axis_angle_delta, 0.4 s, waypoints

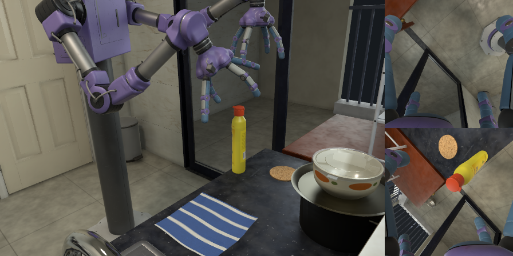R 699 -293 1030, 49 16 -86, -74 60 -31, 174, tips 0 -96 179, 146 0 158, 0 97 179, -146 0 158. L 736 43 1116, 0 0 -100, -36 -93 0, 195, tips 0 110 179, 110 0 179, 0 -110 179, -110 0 179. Camera 850 -1296 1320, -27 89 -37, 96 27 -5

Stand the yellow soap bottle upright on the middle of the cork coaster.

right position: 0.0 -0.4 -3.6; rotation: 0.58 0.00 -0.82 25.6; gripper: 15.1; thumb: 0.0 0.8 0.0; index: 0.0 0.0 0.0; middle: 0.0 -1.8 -0.1; ring: 0.0 0.0 0.0
left position: 0.0 0.0 0.0
